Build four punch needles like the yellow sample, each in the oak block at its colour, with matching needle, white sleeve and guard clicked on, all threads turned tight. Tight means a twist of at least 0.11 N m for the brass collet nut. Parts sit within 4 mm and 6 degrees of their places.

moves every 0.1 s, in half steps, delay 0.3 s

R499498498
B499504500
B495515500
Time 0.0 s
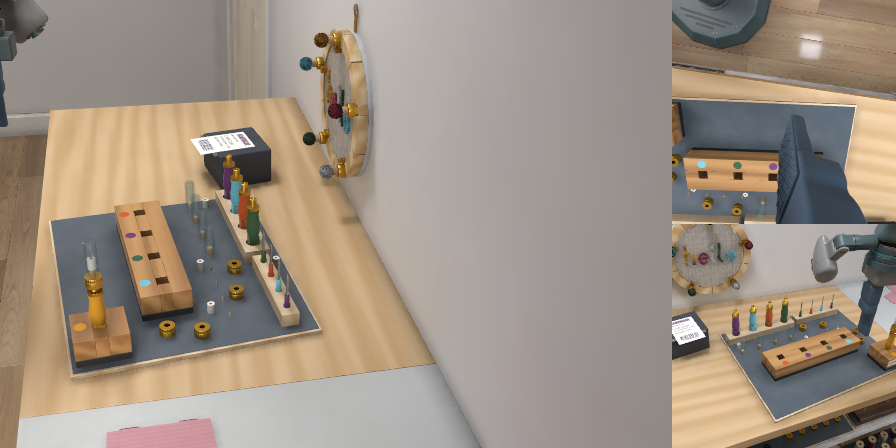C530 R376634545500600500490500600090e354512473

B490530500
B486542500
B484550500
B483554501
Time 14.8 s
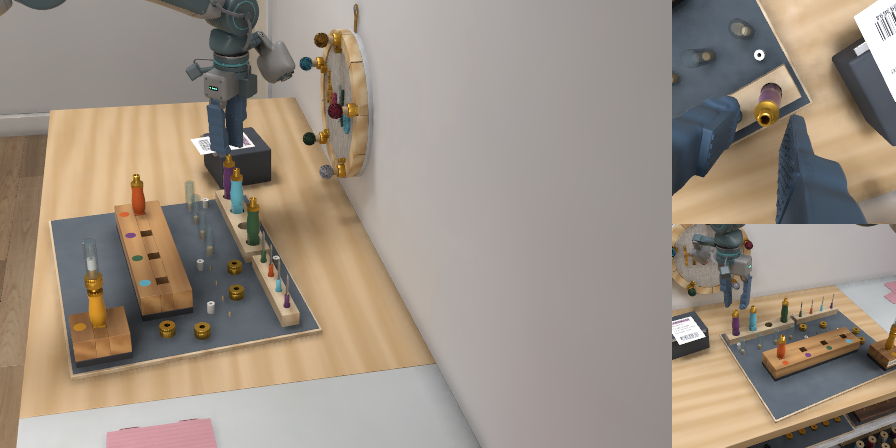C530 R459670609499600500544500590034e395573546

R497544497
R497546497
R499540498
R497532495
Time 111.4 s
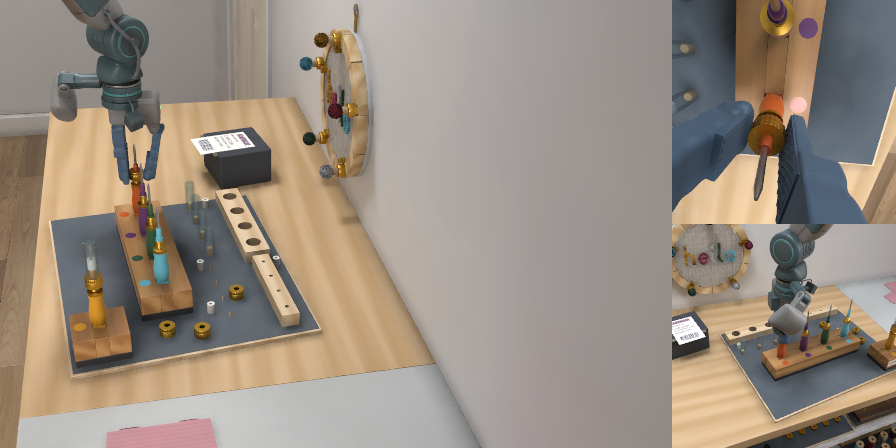C530 R418672577499600499400499506024e375536532

R507498504501614498500
R508498502501612498500
R508498500501612498500
R509498498500614500500
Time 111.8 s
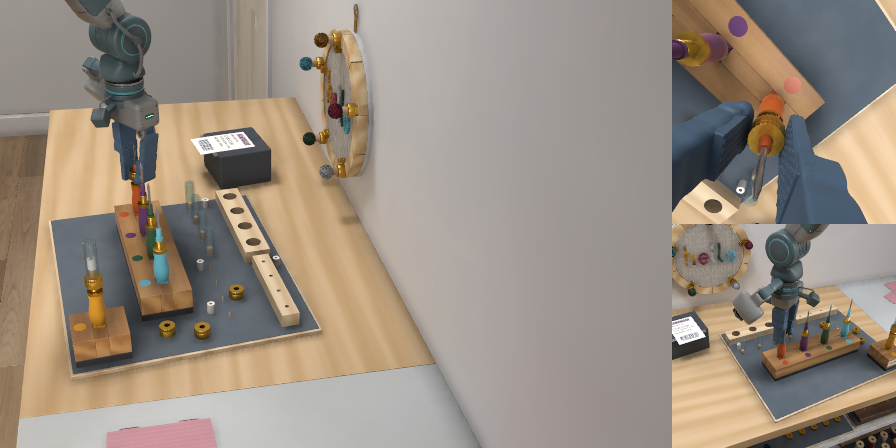C530 R419672579499600500431500572024e376536532

R509498496500614500500
R508498494501614498500
R507498492501612498500
R507498490500612500500
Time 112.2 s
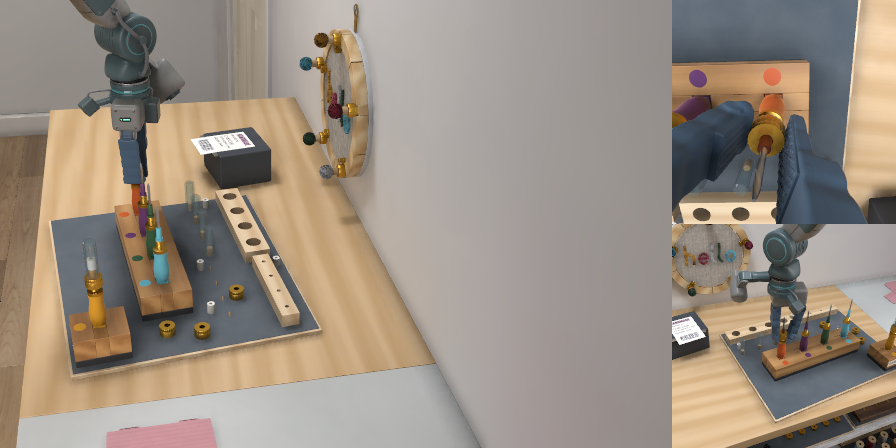C530 R421672580499600500519500598024e377537532

R505498489500614500500
R502498486500614500500
R500498487500612500500
R498498487500608500500
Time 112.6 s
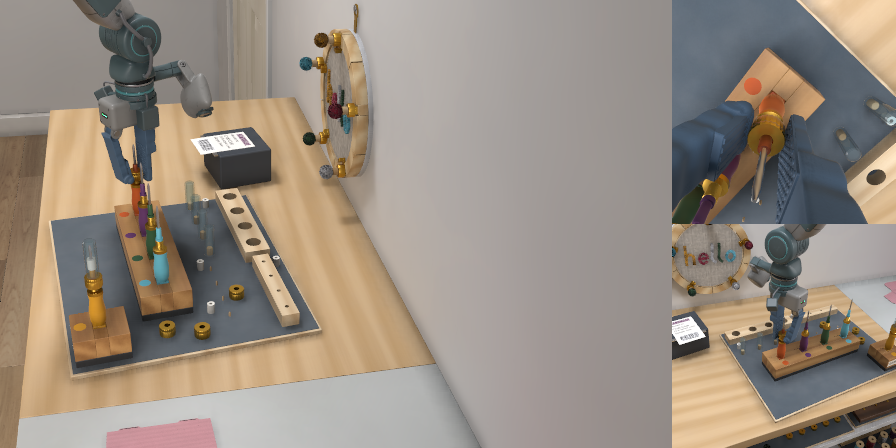C530 R423672578499600500586501551024e378537532

R497498489498590499500
R496498491498564499500
R497498495500538500500
hold
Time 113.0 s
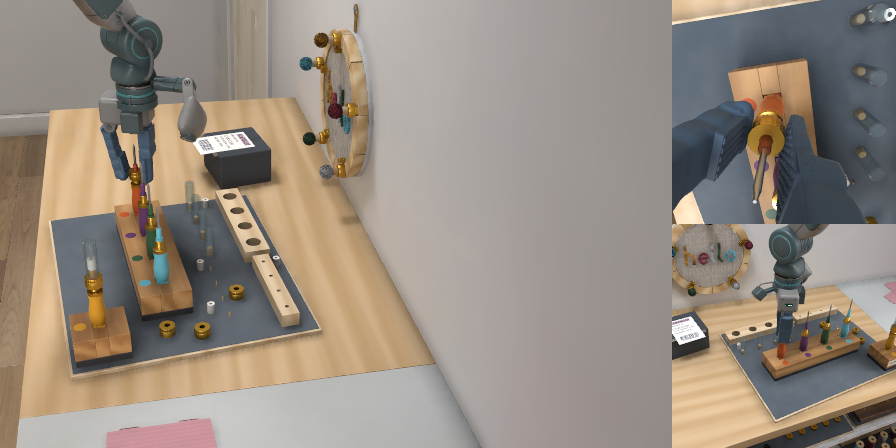C530 R423672576500600500596500472024e378537530

hold
hold
R499498498500500500510
hold
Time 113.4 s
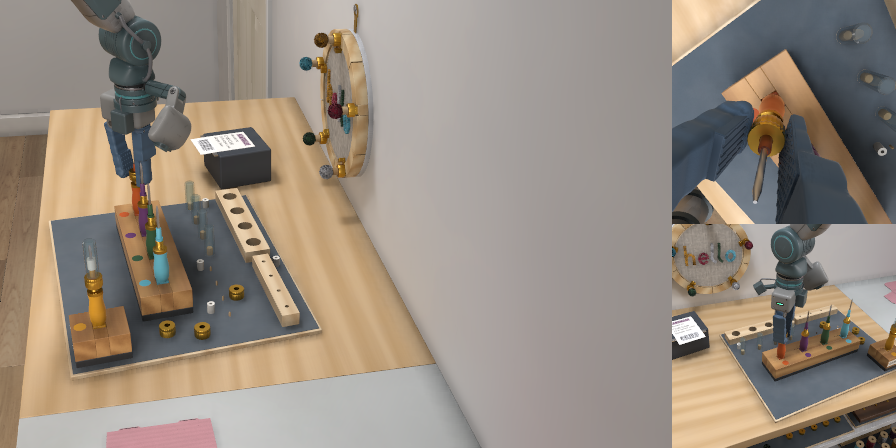C530 R423672575499600500587500451024e378537530

hold
hold
hold
hold
R501496498501490498500
